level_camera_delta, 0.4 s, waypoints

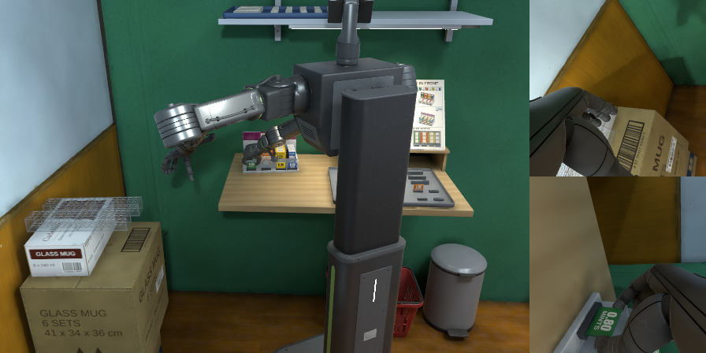R -61 756 1876, -3 81 59, -100 -1 -5, 20, tips 14 16 104, 13 60 105, 5 37 56, -8 35 50, -18 34 45. L -278 621 1446, 0 100 0, 76 0 -65, 81, tips 13 10 103, 18 -89 104, 3 -90 105, -11 -90 102, -24 -88 86. Base. Camera 802, 0 40 92, 100 0 0

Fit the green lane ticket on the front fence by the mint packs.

R499506501497499496485t501506499i500496500m500499500r500499500l500500500 L500500500 B500500500
